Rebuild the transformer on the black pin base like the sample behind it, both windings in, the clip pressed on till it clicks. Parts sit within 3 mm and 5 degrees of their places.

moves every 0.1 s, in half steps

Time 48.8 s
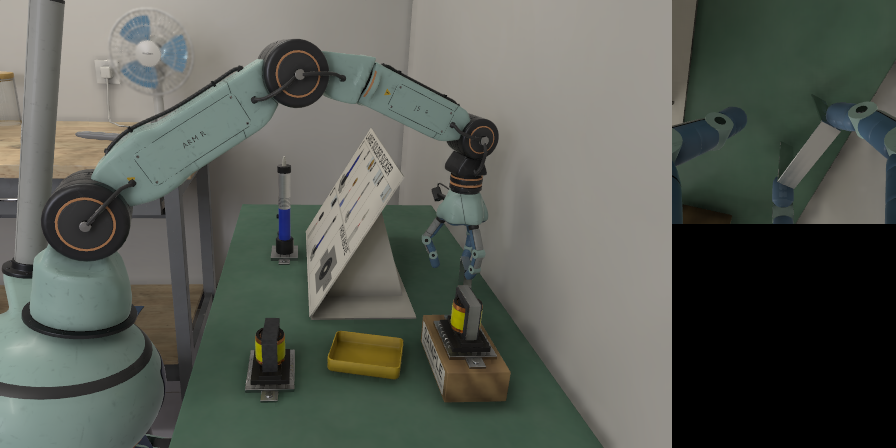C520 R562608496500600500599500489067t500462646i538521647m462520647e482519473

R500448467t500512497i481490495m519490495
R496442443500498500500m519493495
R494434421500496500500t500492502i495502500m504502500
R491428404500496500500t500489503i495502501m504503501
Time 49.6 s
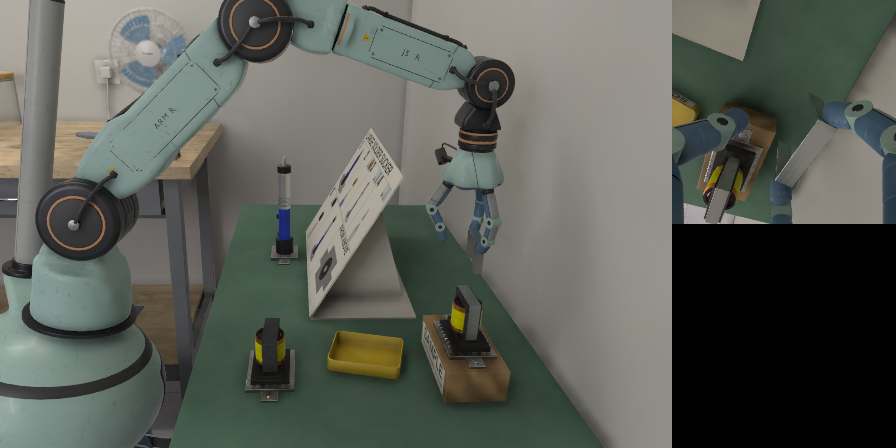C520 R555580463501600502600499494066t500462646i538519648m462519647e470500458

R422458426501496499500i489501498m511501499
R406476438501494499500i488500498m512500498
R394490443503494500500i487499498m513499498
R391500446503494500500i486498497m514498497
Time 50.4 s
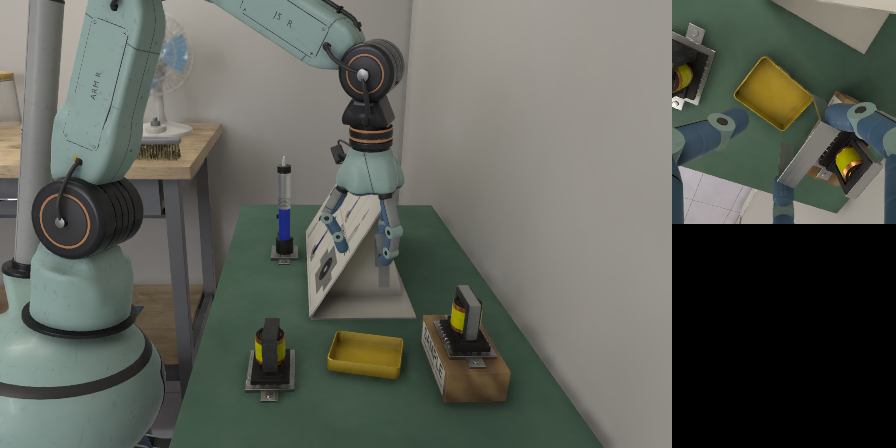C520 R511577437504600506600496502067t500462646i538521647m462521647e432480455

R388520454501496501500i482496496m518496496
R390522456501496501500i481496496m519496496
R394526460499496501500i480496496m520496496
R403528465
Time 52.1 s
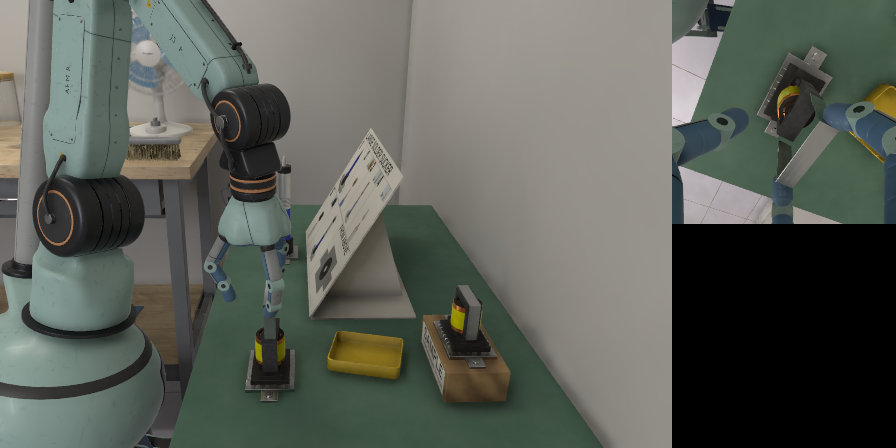C520 R475590423500600506600500504065t500462646i537520647m463520647e417478461

R499506501i469494491m531494491
R497504503
R500502503i468494490m532494490
R500502503i467493490m533494490
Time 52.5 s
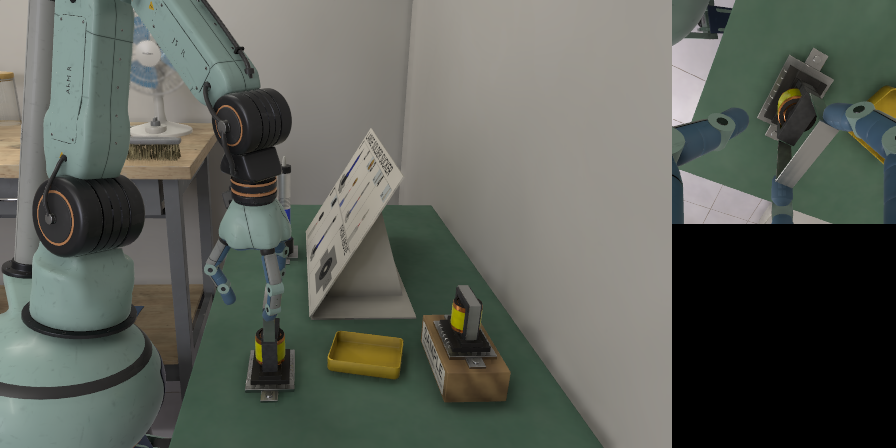C520 R474591423500600506600500504065t500462646i537520647m463519647e417478460

R500504503499500501500
R500506503i466493489m534494489
R500510503497500500500i465493489m535494489
R500512503494500500500
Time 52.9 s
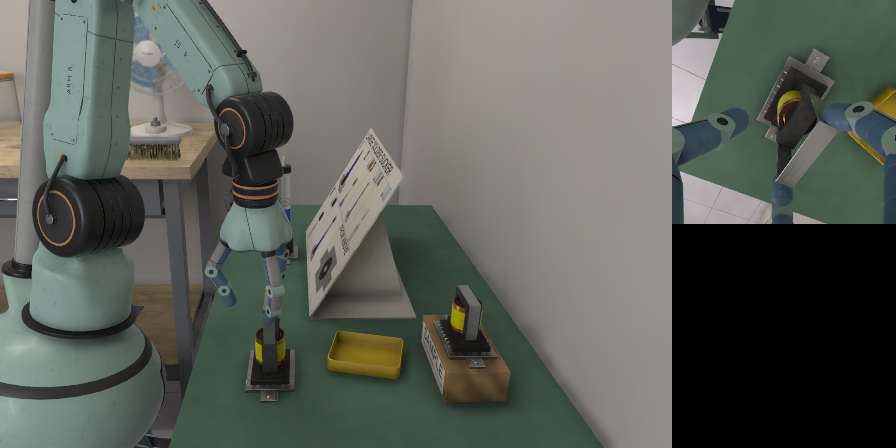C520 R474593424499600505600501504065t500462646i537519647m463520647e418478460

R500510503493500498500i464493488m536494488
R500510503494500500500m537493488
R500510500494500500500i463493488
R500512500m538493487
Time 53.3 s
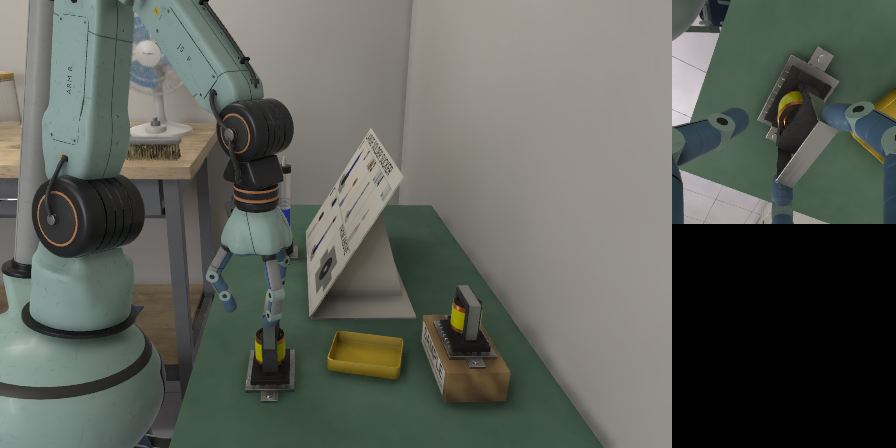C520 R474595424499600500600501504065t500462646i537519647m463519647e418478460

R500512503i462493487
R500510503499500499500i461493486m539493486
R500508500
R499508499i460493486m540493486
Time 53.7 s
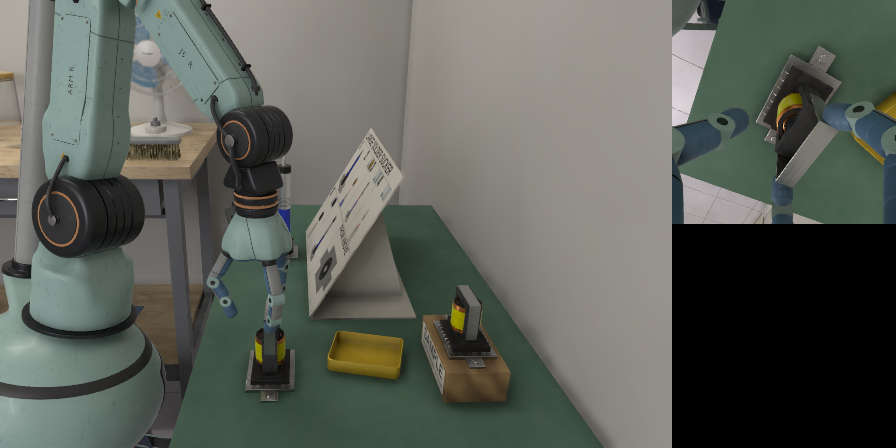C520 R475597425500600499600500504065t500462646i537519647m463519647e419478459

R500510500m541493485
R500510500i459492485
R500510500i458492485m542493485
R500510500i458492484m542493484
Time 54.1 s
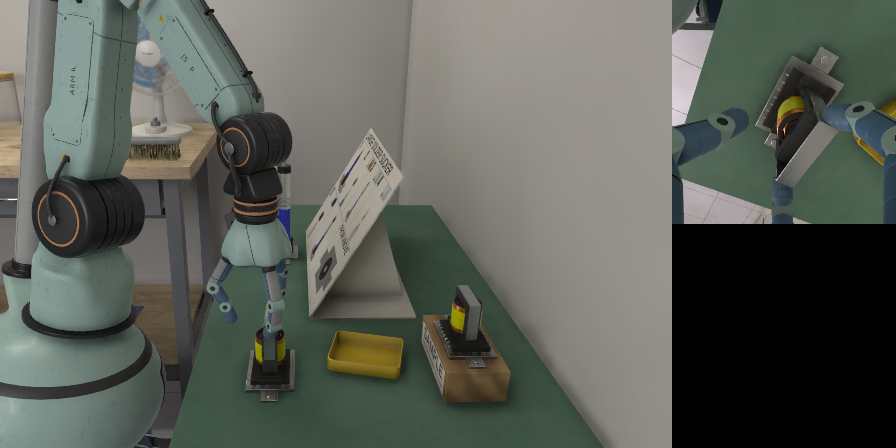C520 R474600425500600499600500504065t500462646i537519647m463519647e420478459

R500510500i457492484m543493484
R500508500
R500508500i457493483
R500510500m543493483
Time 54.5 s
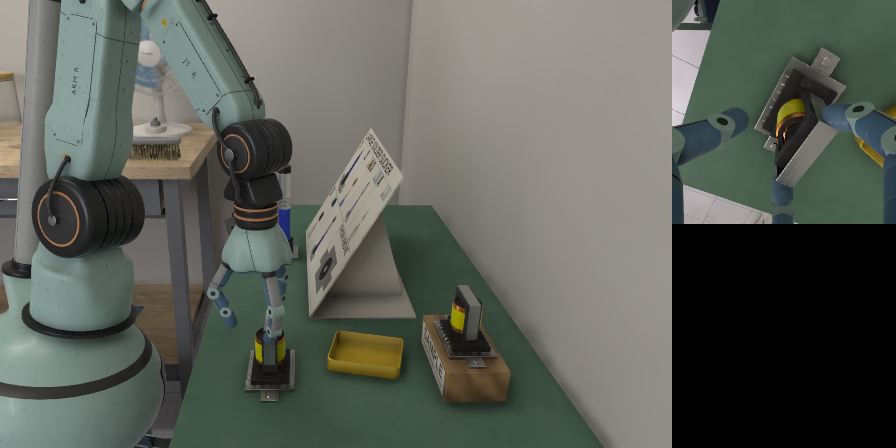C520 R474601425500600499600500504065t500462646i537519647m463519647e422478458

R500510500
Ri456493483m544493483
hold
hold
R500502500500498500500i456493482m544494482
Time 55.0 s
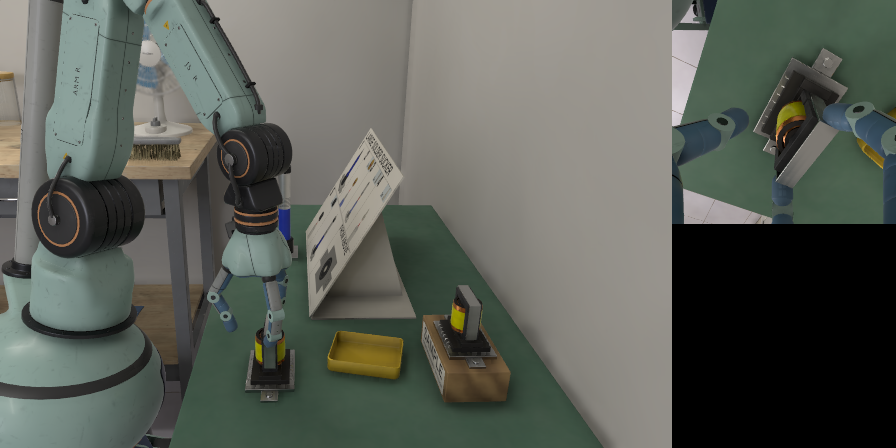C520 R474603425500600499600500504065t500462646i537520647m463520647e423478457

R500504500
R500508500i456494482
R500510500
R500512500m545494482
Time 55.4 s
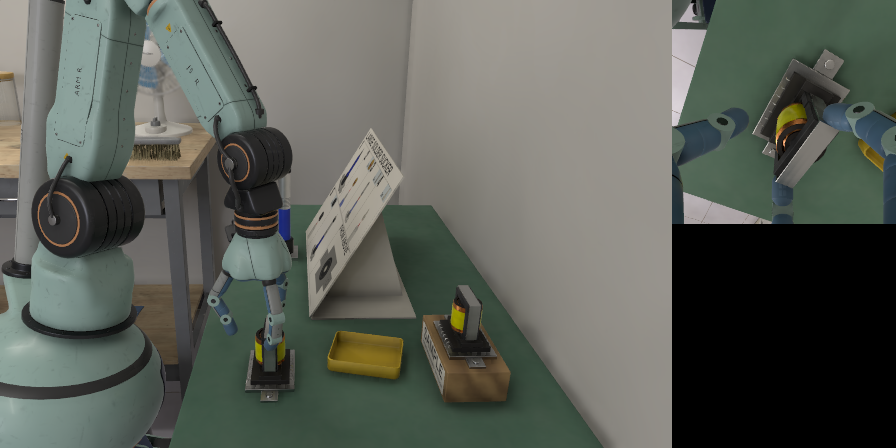C520 R474605425500600499600500505065t500462646i537520647m463520647e424478457

R500514500i455494482m545495482
R500516500
R500518500i455495482
R497522500
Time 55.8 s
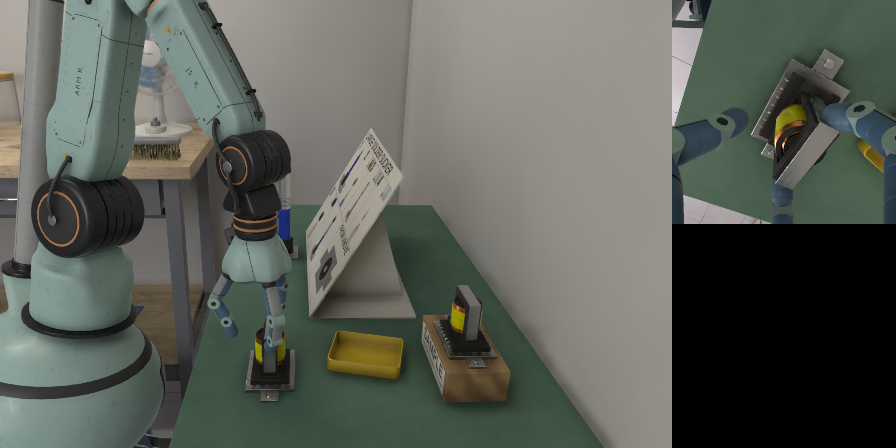C520 R475605425501600499600499505064t500462646i537519646m464519646e425478457

R499522499
R500522500i455496483m545496483
R500520500
R500512500500500506500m545497483
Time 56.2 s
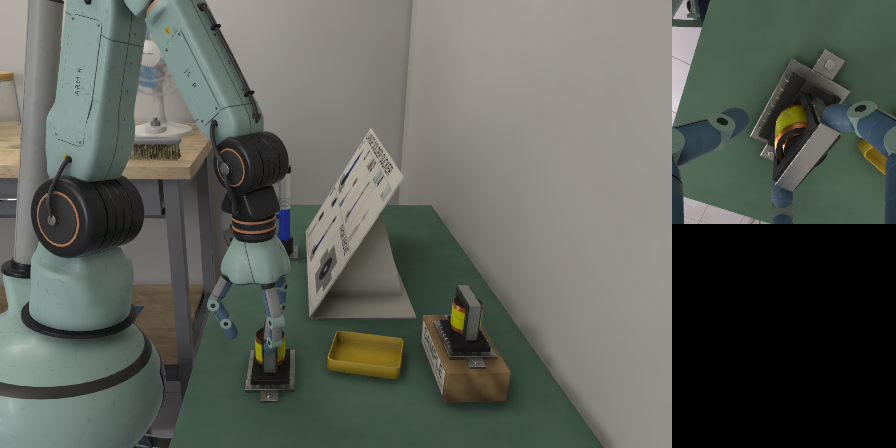C520 R474606425502600499600498505064t500462646i537519645m464519646e425478457

R500504500i455497484
R500500500m545497483
R500494500m545497483
R501492499m545497483
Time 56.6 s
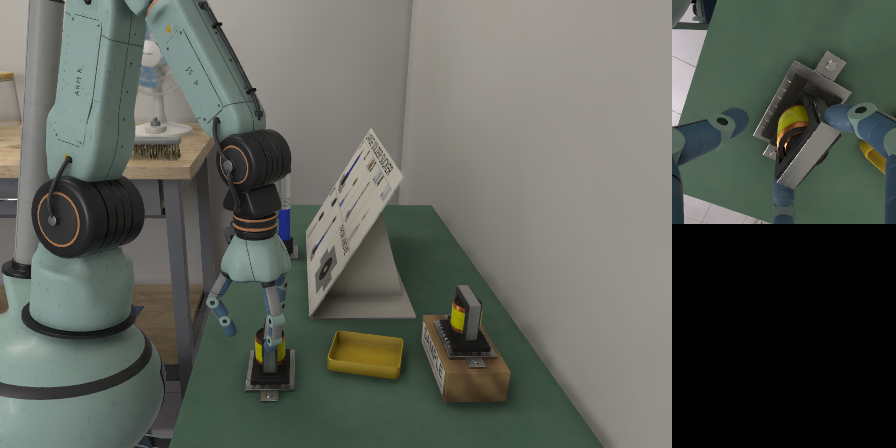C520 R474605425500600499600500505066t500462646i537521647m464521647e424478457

R503492500i454496483
hold
hold
R504496499t500492500i460499485m540499485
R504498499t500480500i469506491m531506491
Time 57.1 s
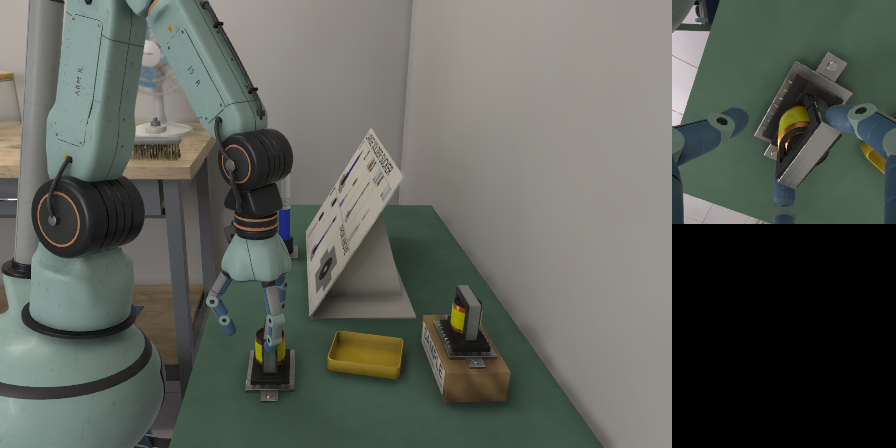C520 R474605425499600499600501505067t500461646i537522647m463522647e425478457

Ri472507492m528508492
R504494499i474508493m526509493
R507490499i476508494m524509494
R508484500i478508494m521508494
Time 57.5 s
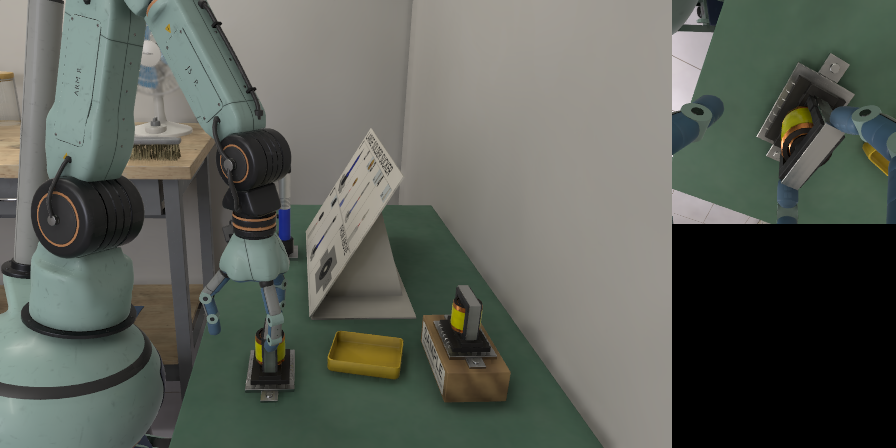C520 R473605425498600499600502505082t500443647i537525647m463525647e424478457

R508472500i480508495m519509495
R508460500i482508495m518509495
R503448500i487505496m513505496
R501440499i519499503m481498503
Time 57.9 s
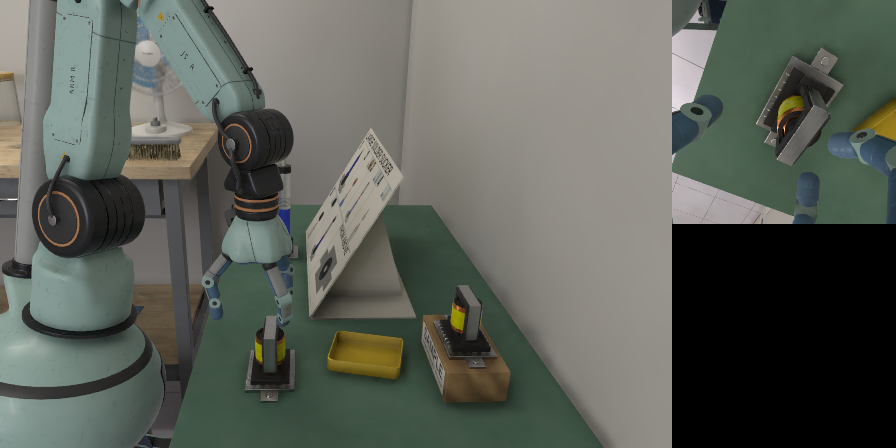C520 R474597425499600499600501505077t500442646i520535642m480536642e418478460

R500440500i526497504m474496504
R500444500i524496503m476496503
R500456500i514497501m486497501
R500468500i507497500m493497500
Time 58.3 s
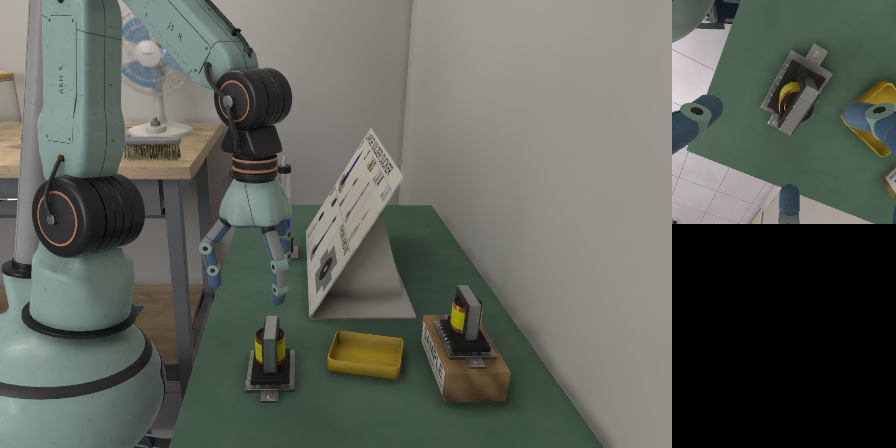C520 R474584425500600499600500505097t500442646i547531646m454531646e410478463

R501480499
R501490499m498499500
R500496500
hold
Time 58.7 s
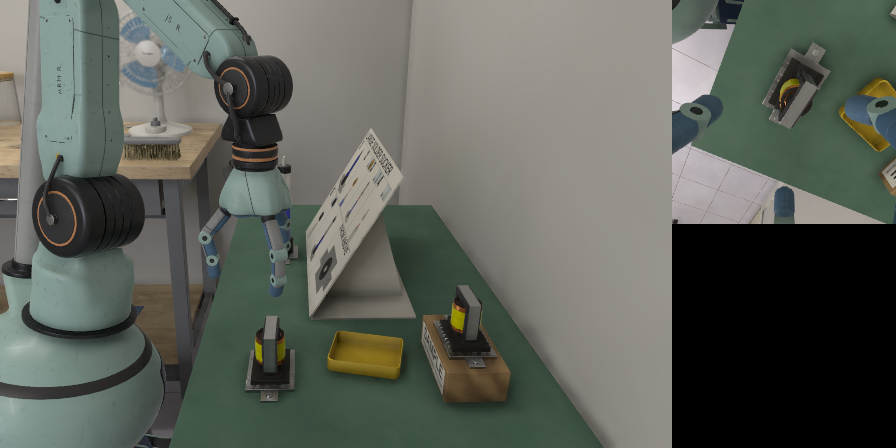C520 R474581424500600499600500505099t500442646i550529646m450529646e409478464

hold
hold
hold
hold
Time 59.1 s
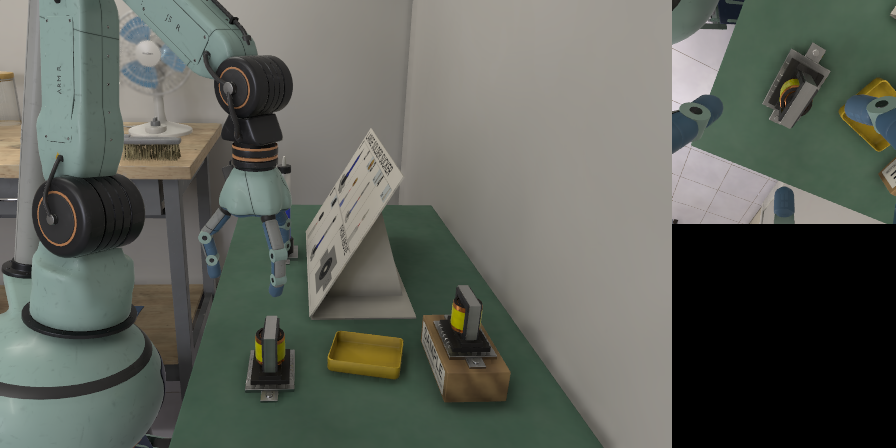C520 R474581425500600499600501505099t500442646i550529646m450529646e409478464

hold
hold
hold
hold
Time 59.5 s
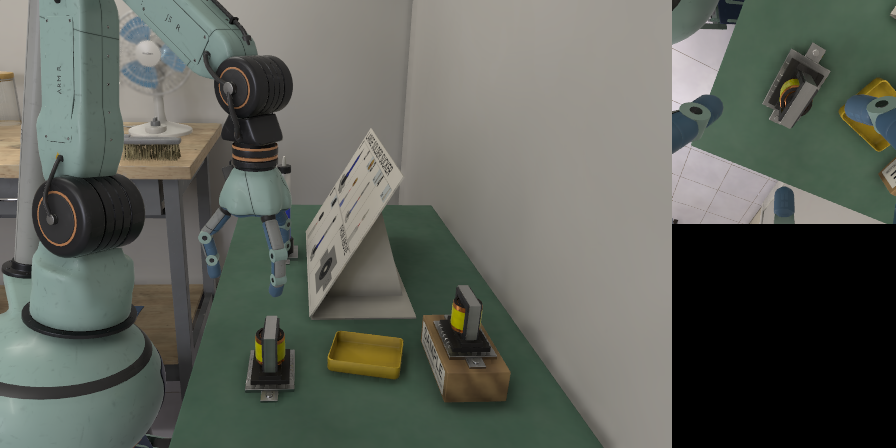C520 R474581425500600499600500505099t500442646i550529646m450529646e409478464

done
